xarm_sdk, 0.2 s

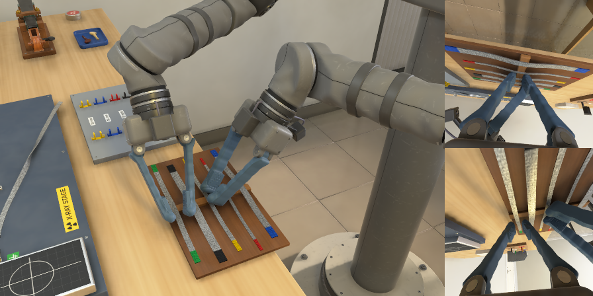R 694 49 32, 8 58 -81, -99 13 0, 16. L 618 34 24, 61 -7 -79, 12 99 0, 15. Camera 888 508 520, -41 -69 -59, -86 52 0
right.set_servo_cartesian([694.1, 48.9, 31.8, -179.8, 36.0, -97.5])
right.set_gripper_position(111)
left.set_servo_cartesian([618.2, 33.9, 24.3, 180.0, 38.1, 173.2])
left.set_gripper_position(102)

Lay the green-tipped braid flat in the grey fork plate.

right.set_servo_cartesian([694.8, 48.4, 22.8, -179.8, 36.1, -98.4])
left.set_servo_cartesian([618.0, 33.7, 23.3, 180.0, 38.0, 173.3])
left.set_gripper_position(35)
